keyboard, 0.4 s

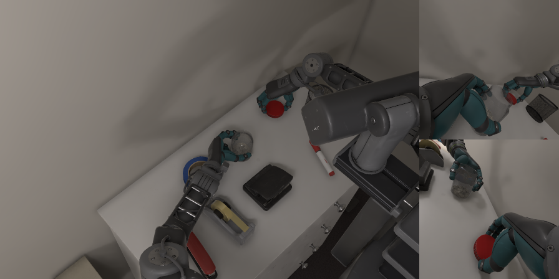R 223 1224 886, 0 100 0, -100 0 -3, 54, tips 15 12 124, 24 80 125, 6 80 125, -10 40 64. L 102 1190 721, 80 43 42, 46 1 -89, 59, tips 15 -8 125, 24 -82 126, 6 -82 125, -10 -40 66. Camera 1240, 0 85 53, 100 -1 0

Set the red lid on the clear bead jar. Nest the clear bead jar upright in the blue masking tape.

R> a1 r15 s1 x15 thumb 1 2 -1 index -1 -3 -1 middle 0 -4 -1 ring 0 0 -4 L> r12 x17 thumb 1 -22 -10 index -1 13 -4 middle -1 12 -5 ring 0 0 -3
